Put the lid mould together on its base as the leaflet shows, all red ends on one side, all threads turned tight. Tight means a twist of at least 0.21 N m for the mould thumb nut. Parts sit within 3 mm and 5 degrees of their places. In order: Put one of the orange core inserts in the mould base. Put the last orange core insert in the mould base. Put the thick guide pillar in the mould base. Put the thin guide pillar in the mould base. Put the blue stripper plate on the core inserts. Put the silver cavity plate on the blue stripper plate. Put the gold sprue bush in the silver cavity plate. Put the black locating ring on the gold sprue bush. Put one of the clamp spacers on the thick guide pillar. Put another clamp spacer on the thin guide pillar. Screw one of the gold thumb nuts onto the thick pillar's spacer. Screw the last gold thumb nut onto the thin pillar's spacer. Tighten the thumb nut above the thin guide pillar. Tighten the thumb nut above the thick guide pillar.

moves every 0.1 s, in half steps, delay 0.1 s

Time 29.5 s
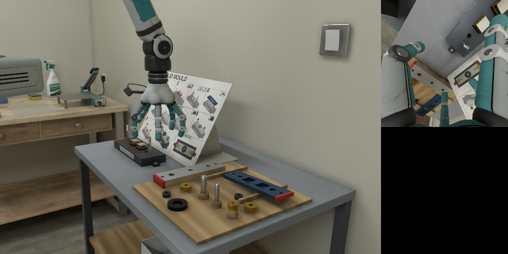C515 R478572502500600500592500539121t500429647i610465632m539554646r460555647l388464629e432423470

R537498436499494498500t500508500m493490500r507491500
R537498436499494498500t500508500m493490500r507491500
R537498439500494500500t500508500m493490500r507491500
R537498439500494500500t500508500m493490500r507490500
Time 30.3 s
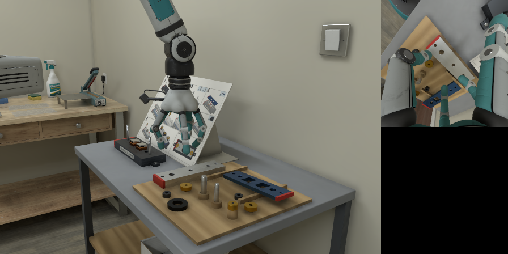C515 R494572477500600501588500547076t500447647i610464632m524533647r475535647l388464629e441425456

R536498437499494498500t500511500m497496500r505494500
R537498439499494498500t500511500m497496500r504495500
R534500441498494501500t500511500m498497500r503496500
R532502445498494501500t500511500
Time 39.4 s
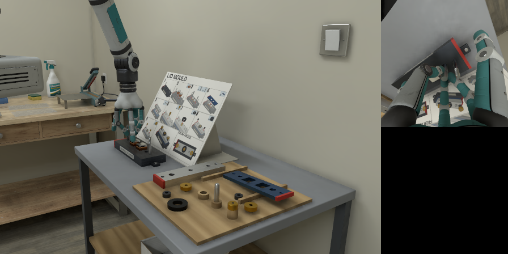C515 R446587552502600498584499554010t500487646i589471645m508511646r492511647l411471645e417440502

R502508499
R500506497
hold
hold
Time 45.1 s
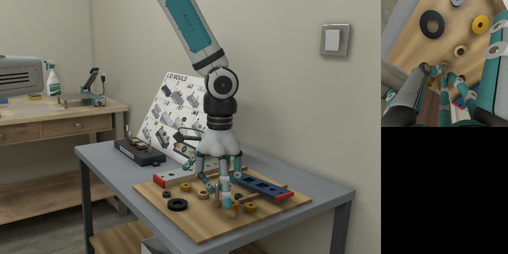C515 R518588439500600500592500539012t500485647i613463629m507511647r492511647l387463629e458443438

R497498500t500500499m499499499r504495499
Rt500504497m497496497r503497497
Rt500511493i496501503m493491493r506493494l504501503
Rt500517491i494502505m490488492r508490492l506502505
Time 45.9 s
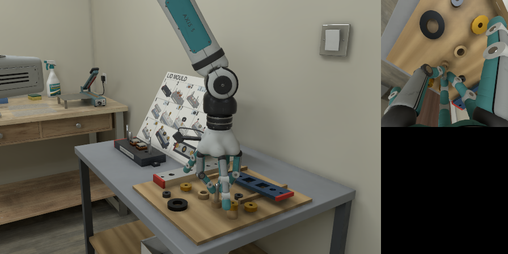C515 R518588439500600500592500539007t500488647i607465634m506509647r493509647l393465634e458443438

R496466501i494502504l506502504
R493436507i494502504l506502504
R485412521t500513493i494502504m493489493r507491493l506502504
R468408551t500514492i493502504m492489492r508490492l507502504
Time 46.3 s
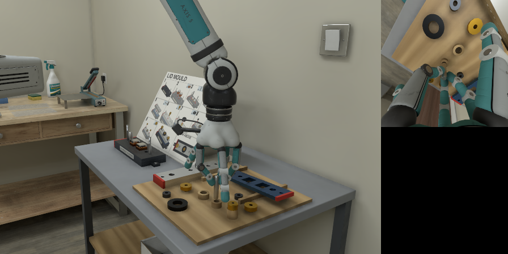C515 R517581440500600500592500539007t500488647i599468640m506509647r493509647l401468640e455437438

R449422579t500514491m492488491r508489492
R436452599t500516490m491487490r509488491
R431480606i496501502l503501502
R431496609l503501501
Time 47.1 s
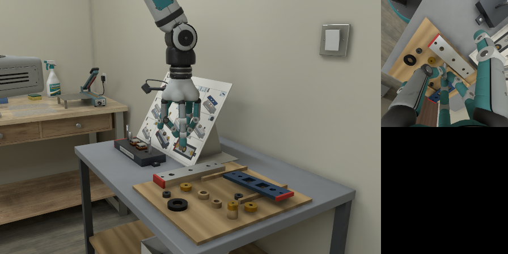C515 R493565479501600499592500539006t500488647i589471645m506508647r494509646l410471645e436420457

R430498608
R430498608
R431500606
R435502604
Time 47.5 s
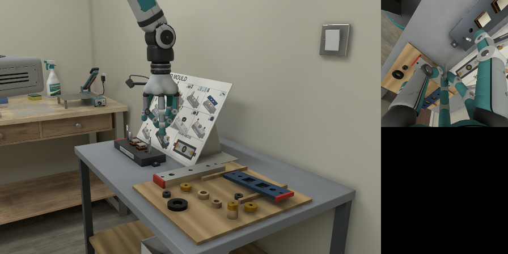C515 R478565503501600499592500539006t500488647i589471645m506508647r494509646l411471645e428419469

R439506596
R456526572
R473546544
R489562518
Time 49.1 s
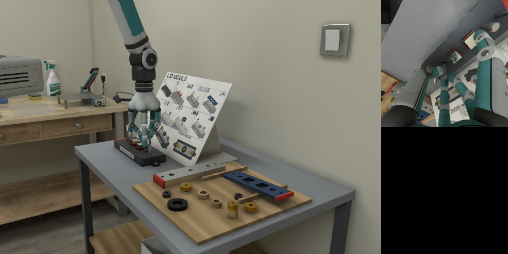C515 R464582526500600500592500539006t500488647i589471645m506508647r494509646l411471645e428432487

hold
hold
R500500497
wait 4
R502502499
R502504499
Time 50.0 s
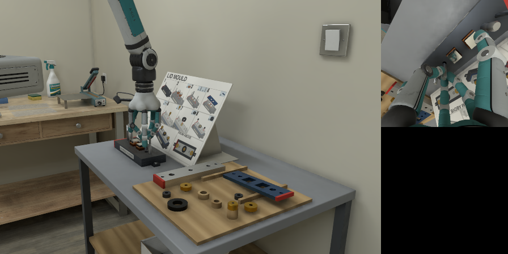C515 R464582526500600500592500539006t500488647i589471645m506508647r494509646l411471645e428432487

R500506497
R499506498
R499506498
R499506498
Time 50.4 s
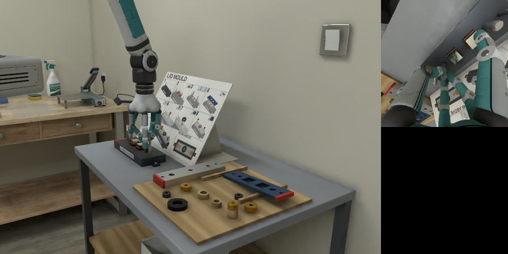C515 R464584526500600500592500539006t500488647i589471645m506508647r494509646l411471645e429433488

R500506497
R500508497
R499510498
R499510498
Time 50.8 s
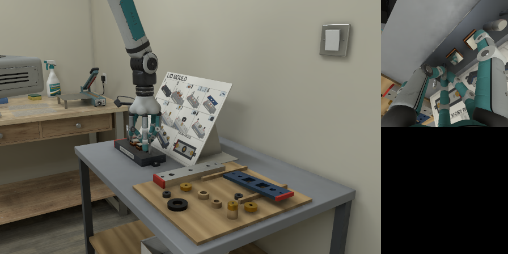C515 R464585526500600500592500539006t500488647i589471645m506508647r494509646l411471645e430434488

R499508498
R500508497502500499500
R500508497
R499506498
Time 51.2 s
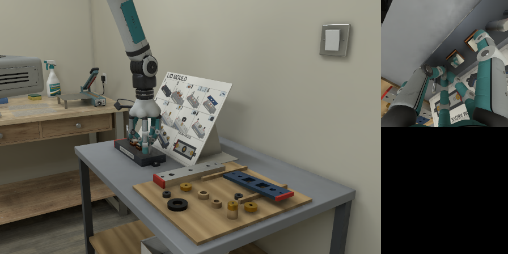C515 R464588526501600500592499539006t500488647i589471645m506508647r494509646l411471645e430436489

hold
hold
hold
Rt500508495m496493496r504494496
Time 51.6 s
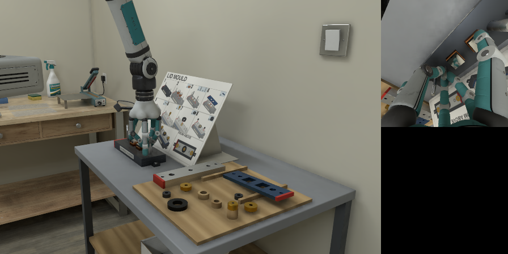C515 R464589526501600501592499539006t500488647i589471645m506508647r494509647l411471645e431437490

R500498497t500499500m499500500r501500500
R500496497m500501500r500501500
R499494498m500501500r500501500
R499482498t500500499m500501499r500501499
R500466497500502500500t500499499i502500499m501501499r499501499l498499499
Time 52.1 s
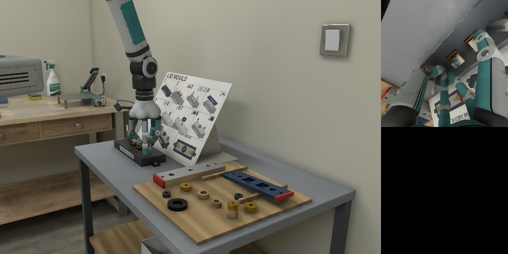C515 R464588526501600500592499539010t500486647i589471645m507510648r493510647l411471645e431436489

R500444490500506500500t500495499i503499499m503504499r497504499l497499499
R503430480500514500500t500491500i512496494m505507500r495507500l487496493
R513446456500532500500t500490500i513496492m507509500r494509500l484495491
R522474432501550502500t500489500i513496491m507510500r493510500l485495490
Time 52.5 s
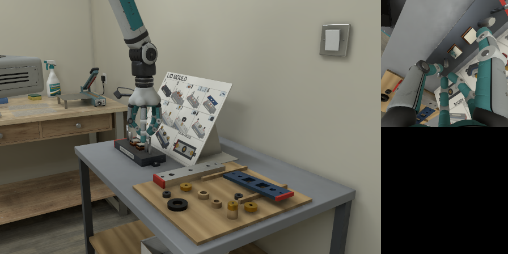C515 R465576523501600501595499532021t500480646i597468642m510514646r490514646l404469642e427428484

R533492419501564502500t500489500i511497492m507510500r493510500l488496491
R538498416501572502500t500489500i510497492m507510500r493510500l492497493
R545498418501574502500t500489501m507510501r493510501
R549498420502576499500t500489500i503499497m507510500r493510500
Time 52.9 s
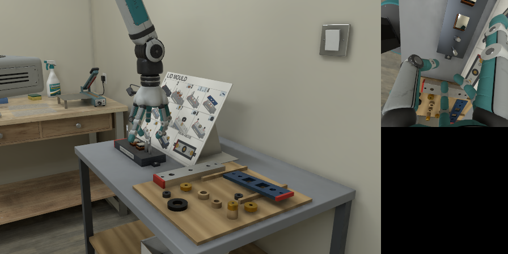C515 R471574508500600501599500490045t500468646i610465632m517524646r483524646l390464632e430424475

R553498427502576499500t500489500i504499496m507510500r493510500
R556500430500576500500t500488500i502499498m508510500r492510500l499500499
R561500434500576500500t500489500i504499496m507510500r493509500
R566498437500576497500t500494500
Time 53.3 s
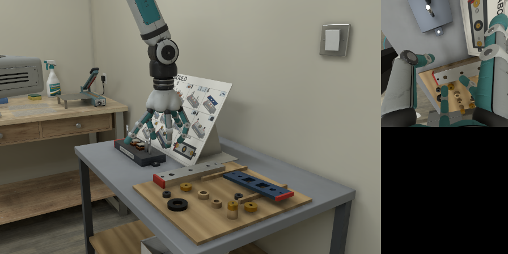C515 R484575491501600502573501432076t500453647i610464632m527536647r473537646l388464630e436424466

R569498442500576497500
R570498447500576497500i504498496
R572498450500574497500i502499497
R578498454500574497500i503499497
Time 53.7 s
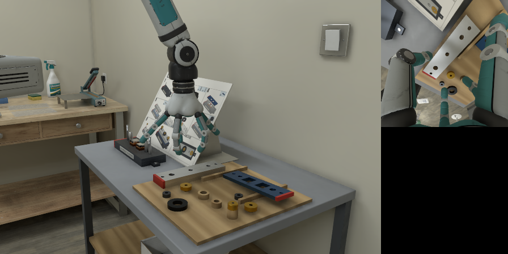C515 R500575478503600502524501403087t500448647i611464631m530542647r470541646l387464629e443427459

R580500457500576497500
R583498462500576497500i502499498
R586498465498574497500i503499497
R589502470498572497500
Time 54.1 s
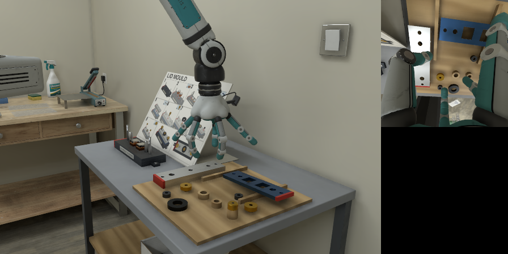C515 R518575470505600500468502405087t500448647i611464631m530542647r470541646l387464629e450433454

R593516475499572496500i502499498
R592532480499570496500
R578550488499558498500
R560558494499542498500
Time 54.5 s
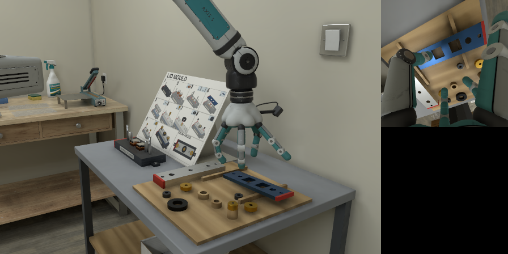C515 R538580465505600496425501434087t500448647i613463629m530542647r470541646l387464629e459447452

R532544497499524498500
R512522499
R500508500
R497502500500500497500
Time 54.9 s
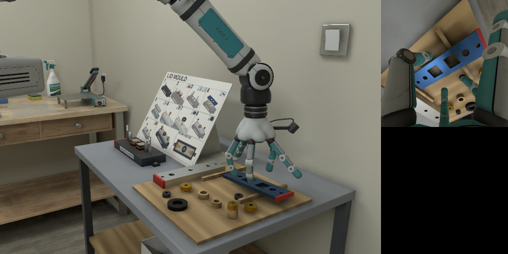C515 R545588464504600495415501447087t500448647i613463629m530542647r470541646l387464629e464461452

hold
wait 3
R496496501
hold
R496496501
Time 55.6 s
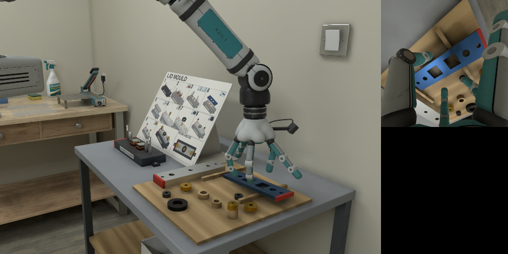C515 R545589464505600495415502447087t500448647i613463629m530542647r470541646l387464629e464461452

hold
hold
R497498500
R497502500t500503500m498497500r502498500
R498508501t500505500m497496500r503496500
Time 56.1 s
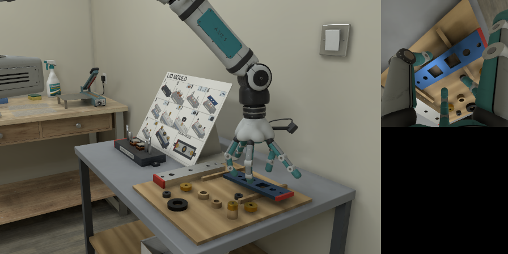C515 R544588464505600495415502447087t500448647i613463629m530542647r470541646l387464629e464461452

R498514501498500501500t500505500
R497520500t500505500m497496500r503496500
R499522498497500500500t500505500m497496500r503496500
R499518498t500505500m497496500
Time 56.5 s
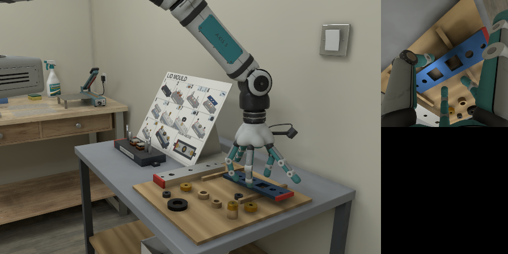C515 R545592464504600494415501447077t500454647i613463629m527538647r473538646l387464629e465464453

R499514498t500505500m497496500r502496500
R499508498t500505500m497496500r502496500
Rt500505500m497496500r502497500
Rt500505500m497496500r503497500
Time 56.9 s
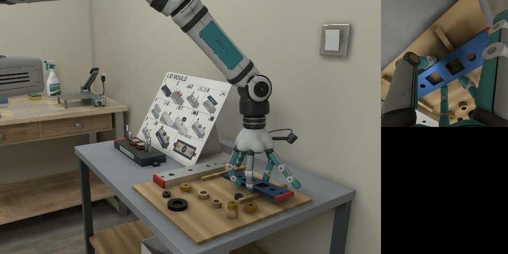C515 R545595464505600493415500447066t500460647i613463629m524534647r475534646l387464629e466467453

R497498500t500504499i499500501m498497499
Rt500513495i497501503m493490496r507490497l504501504
Rt500522490i494502505m489483492r511484493l506502505
Rt500525488i493503507m488481491r511482491
Rt500525489i494502505m489480492r511481492l506502505
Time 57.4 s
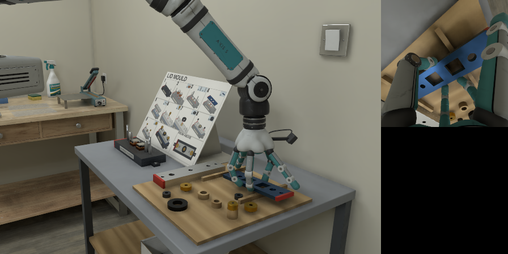C515 R545596464505600493415500447060t500463646i611464631m521532646r479532646l390464632e466467453

Ri494502505m490480492r509481493l506502505
Ri494502505m491480492r508481493l506502505
Ri494502504m492480492l506502504
Rr507481492l506502504
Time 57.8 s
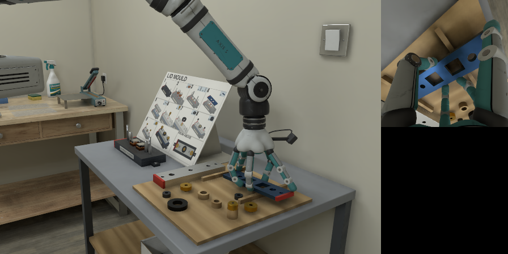C515 R545596464505600493415500447058t500463646i603466638m520531646r480531646l397467638e466467453

hold
Ri494502504m493480492r506480492l507502504
Ri508497493l492497493
Ri512496490l488496490
hold
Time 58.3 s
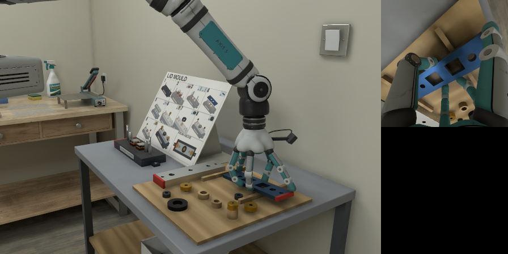C515 R545596464505600493415501447058t500463646i602467638m520531646r480531646l399467639e466467453

Rr507481492l492498493
Ri501500499l499500499
Ri498501502m492480492l502501502
hold
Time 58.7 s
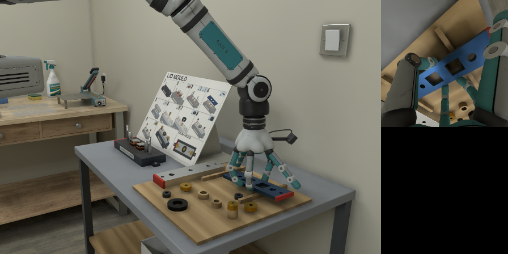C515 R545596464505600493415500447058t500463646i613463629m520531646r480531646l387463629e466467453

hold
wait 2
R497492500
R494484499500498500500
R478460501500490500500
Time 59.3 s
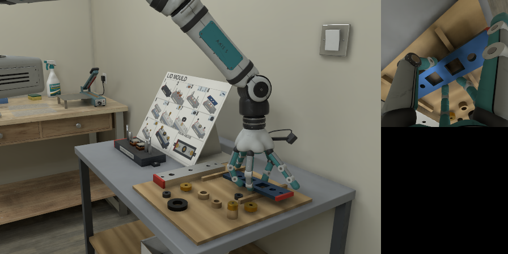C515 R545596464505600493415500447058t500463646i611464631m520531646r480531646l389464631e466467453

R460434502502480499500
R430412506503462500500
R407408511501446502500
R398422520501438502500
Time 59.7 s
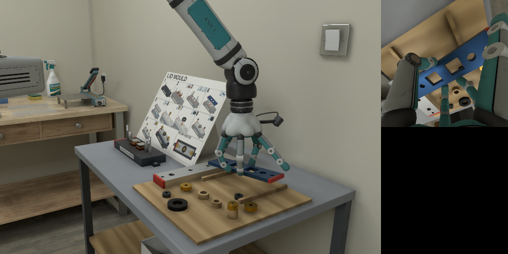C515 R534582465506600495429501430058t500463646i611464631m519531646r480530646l389464631e461451453

R397444525500434503500
R402468532500432503500
R407484535501430504500
R411492540501430504500
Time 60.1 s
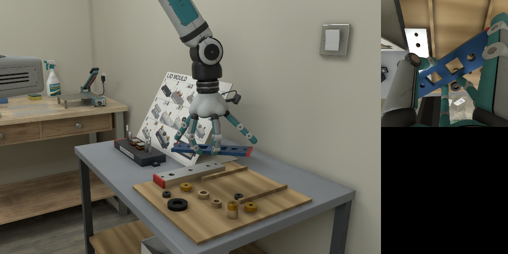C515 R515573470507600498465500406058t500463646i611464631m519531646r480530646l389464631e448432454

R414494545502430503500
R418494550501428502500
R423494554500428503500
R427494556500428503500
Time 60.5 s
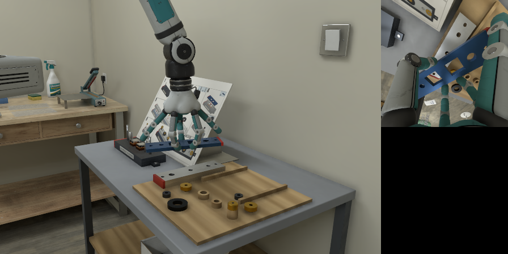C515 R494573482505600501525500403058t500463646i611464631m519531646r480530646l389464631e441425459

R429494559500428503500
R431494562500428503500
R437494566500428503500
R440494568500428503500
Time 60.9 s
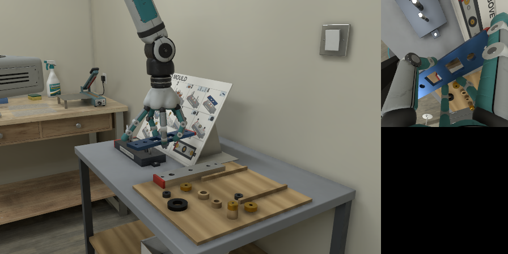C515 R479573495503600502572500430058t500463646i611464631m519531646r480530646l389464631e434423466

R443494571500428503500
R447494573500428503500
R452494577500428500500
R456492579500428500500
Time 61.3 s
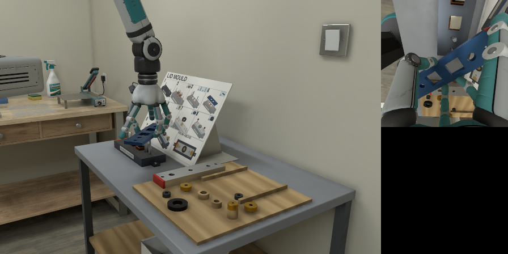C515 R468573511500600501598500478058t500463646i611464631m519531646r480530646l389464631e429423475

R458492582498428501500
R462494584498430501500
R467496583500434500500
R477498571501446502500
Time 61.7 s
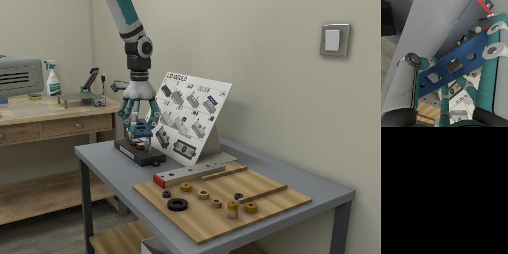C515 R459573529500600500595500531058t500463646i611464631m519531646r480530646l389464631e423425484

R483502552501458502500
R493508527500476500500
R499510508500492500500
R500504500
